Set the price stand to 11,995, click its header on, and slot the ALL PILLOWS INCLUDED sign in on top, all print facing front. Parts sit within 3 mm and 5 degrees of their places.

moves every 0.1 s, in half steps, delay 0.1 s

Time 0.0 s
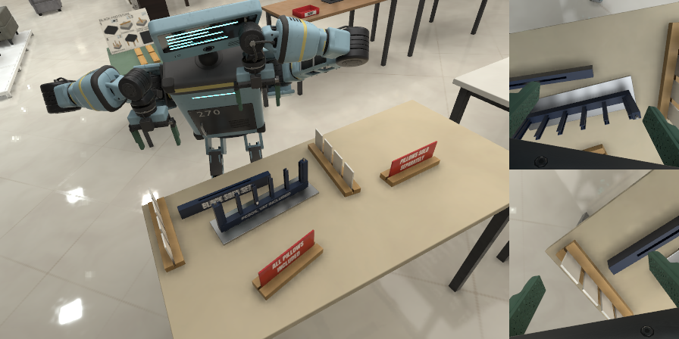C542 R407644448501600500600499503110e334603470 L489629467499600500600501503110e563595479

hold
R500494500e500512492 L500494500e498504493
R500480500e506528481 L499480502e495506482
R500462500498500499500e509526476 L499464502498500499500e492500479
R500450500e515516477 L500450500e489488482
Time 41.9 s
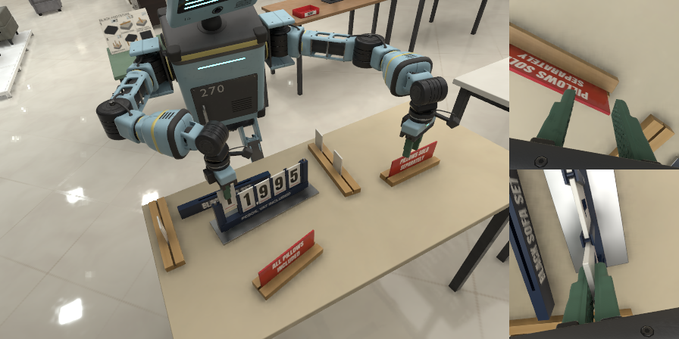C542 R460671407500600500550500413004e389611438 L608669441500600500424500436040e587614515

R502550501
R500536500
R500522500
R499512502
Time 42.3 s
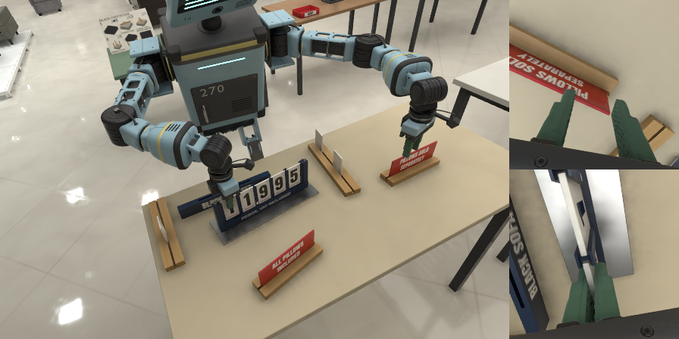C542 R460679407500600500550500413004e390615438 L608669441500600500424500436040e587614515

hold
hold
hold
hold
R500506500501500498524
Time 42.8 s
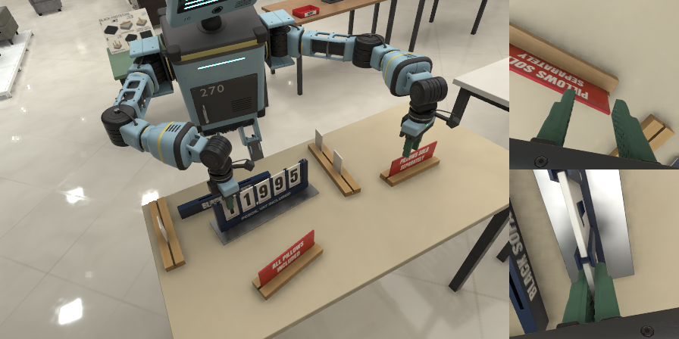C542 R460679407500600500550500413004e390615438 L608670441500600500424500436040e587614515

hold
hold
hold
R502488501
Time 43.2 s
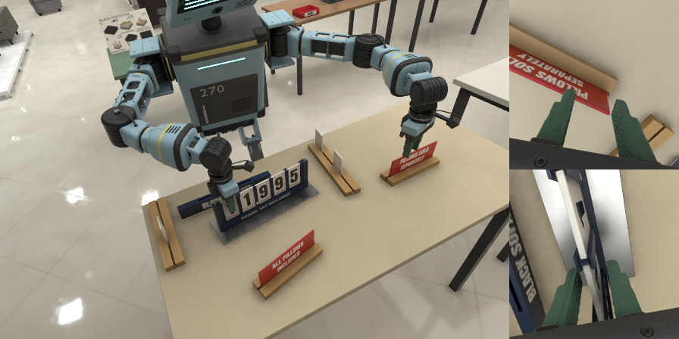C542 R460680407501600500550500413028e389616438 L608669441500600500424500436040e587614515

R500468500
R500442500
R499416502
R481422521501502503500
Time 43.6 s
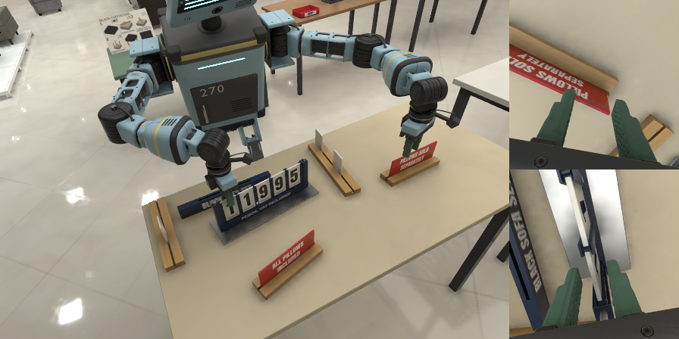C542 R460671407501600500550500413028e389613438 L608669441500600500424500436040e587614515

R452450551501506503500e439466506
R431488576500510500532
R421512586500512500500
R428540581503510499500
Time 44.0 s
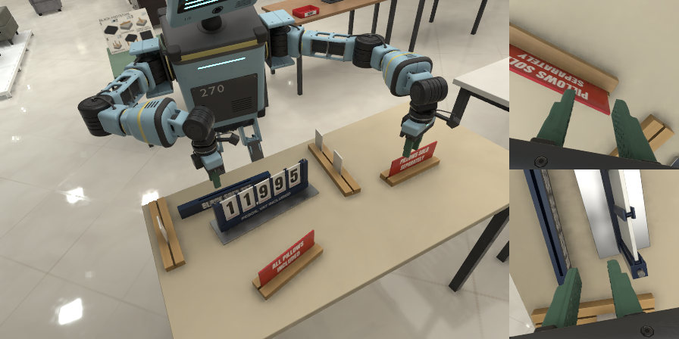C542 R447663422500600499544499410044e372606440 L608669441500600500424500436040e587614515

R445566563503508499500
R465574540502506501500
R485564519
R497540505
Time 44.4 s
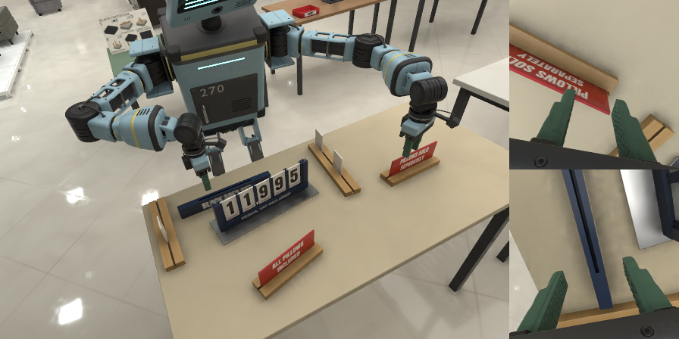C542 R439675431500600500540500408060e363612443 L608669441500600500424500436040e587614515

R499518502
hold
hold
R511508504
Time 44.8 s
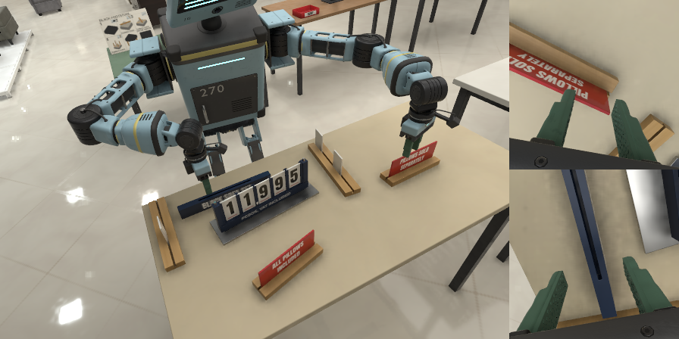C542 R438679432500600500540500408060e363615443 L608669441500600500424500436040e587613515

R526518510e526504492
R540528518e536510489
R547534522e544518488
R547544522498500499500e547524490
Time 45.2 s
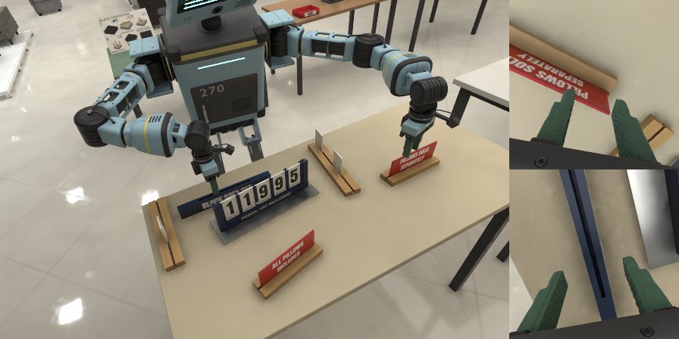C542 R445684435500600501540501408060e368616442 L608669441500600500424500436040e587613515

R542546519
R525552512
R509556505
R500546500
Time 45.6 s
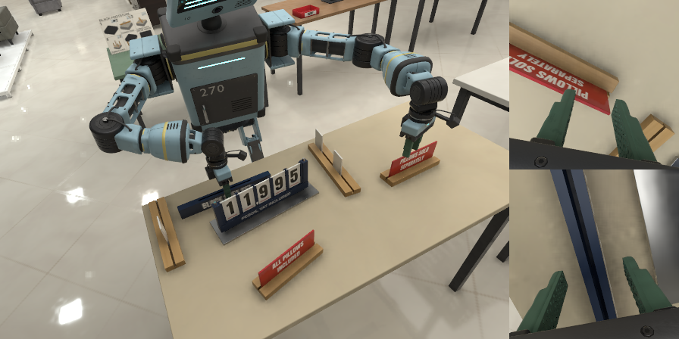C542 R452695438500600500540500408060e376622440 L608670441500600500424500436040e587613515

R498532499500500500460
R499516502500500500460
R500504500500500500460
R500500500500500500460
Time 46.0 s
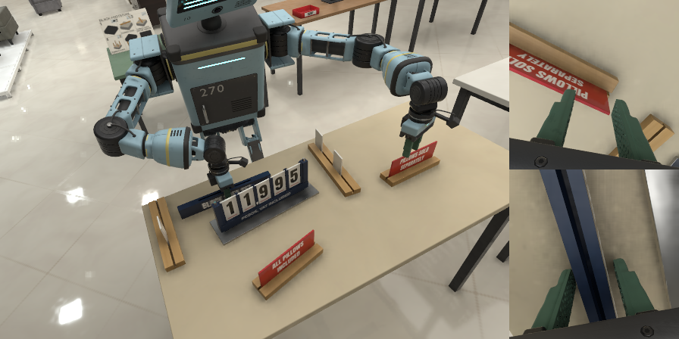C542 R452700438500600500540500408034e377626441 L608669441500600500424500436040e587613515

hold
hold
R500496500
R500484500
R501466498
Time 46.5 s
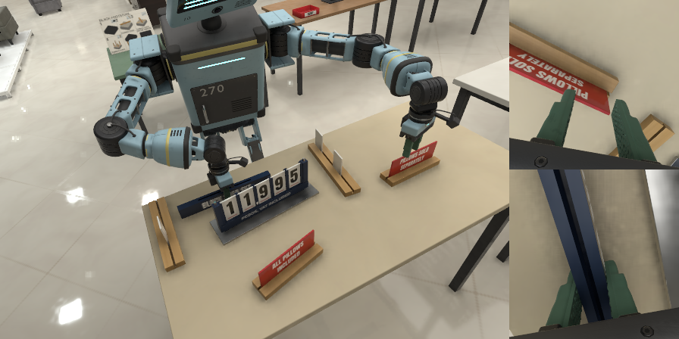C542 R452699438500600500540500408024e377625441 L608670441500600500424500436040e587613515

R509444496
R519426495500498500500
R541414489500494500500
R562408485500494500500
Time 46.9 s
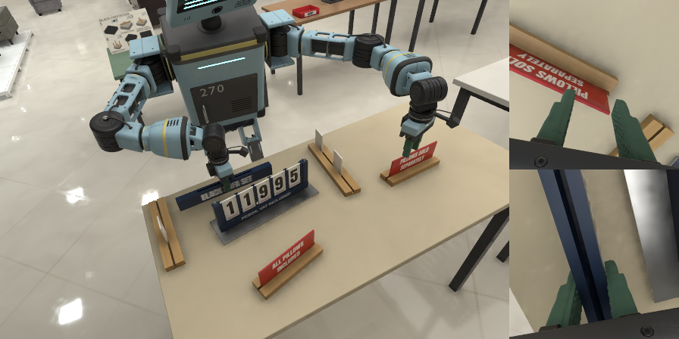C542 R455687437500600500541500409024e378620440 L608669441500600500424500436040e587613515

R575410481500492500500
R581412480500492500500e576450496
R581414480500492500500
R575422481498492499500
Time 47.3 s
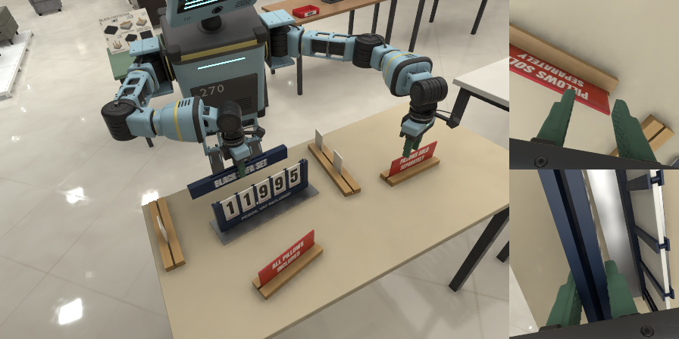C542 R471667433500600500546500411024e392610438 L608670441500600500424500436040e587613515

R554460487500494500500
R530498492
R514510496
R504504498
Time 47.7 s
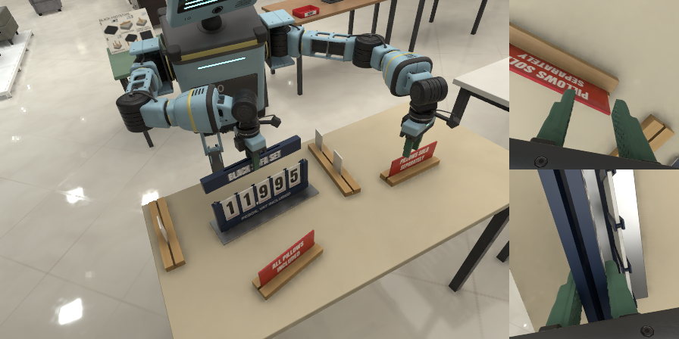C542 R482660430500600500549500413024e405606439 L608670441500600500424500436040e587614515

hold
hold
R508504486
R517506471500498500500
R522508466
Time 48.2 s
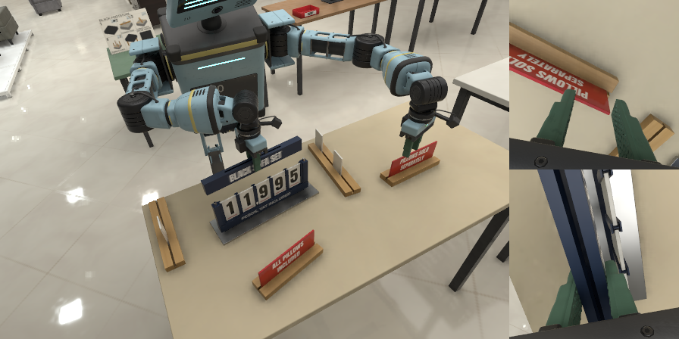C542 R483661429500600500549500413024e406606439 L608669441500600500424500436040e587613515

R519508467498500499500
R511508481
R504510493
R500514500
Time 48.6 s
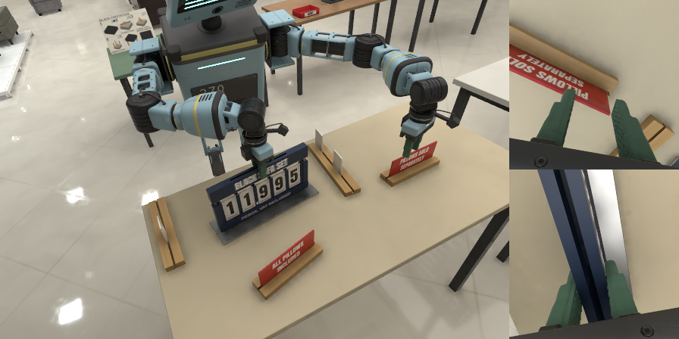C542 R486663423500600500550500413024e411608440 L608670441500600500424500436040e587613515

R500514500
R500514500
R500514500
hold
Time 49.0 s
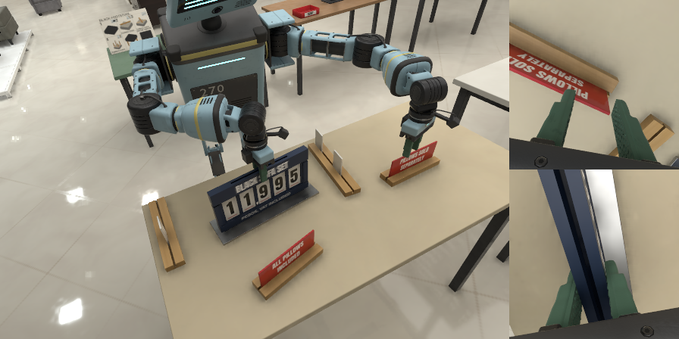C542 R486666423501600500550499413024e411609440 L608669441500600500424500436040e587613515

hold
R500508500
R500514500
R500522500
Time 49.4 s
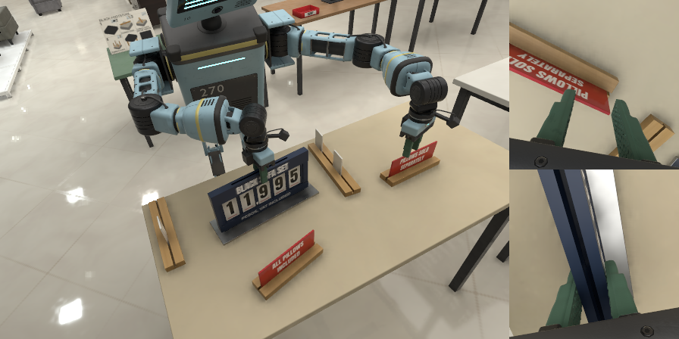C542 R486667423500600500550500413024e411610440 L608669441500600500424500436040e587613515

R500528500
R499528502
R499526502
R499518502
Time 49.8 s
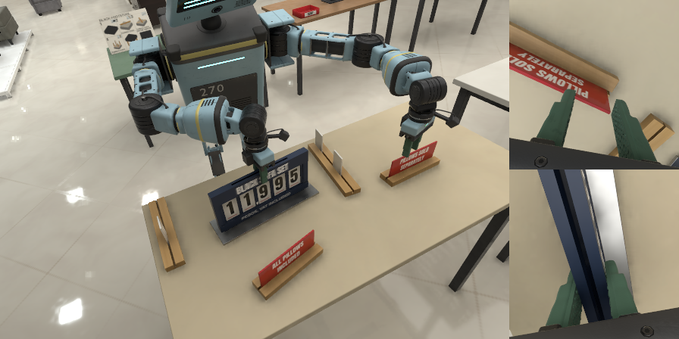C542 R486667423500600500550500413024e411610440 L607669441500600500424500436040e587613515

R499510502
R499500502
R499492502
R499490502
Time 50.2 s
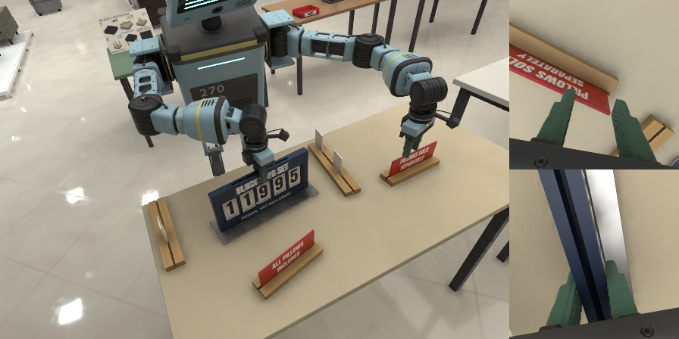C542 R486667423500600500550500413024e411610440 L608670441500600500424500436040e587614515

hold
hold
hold
R500494500
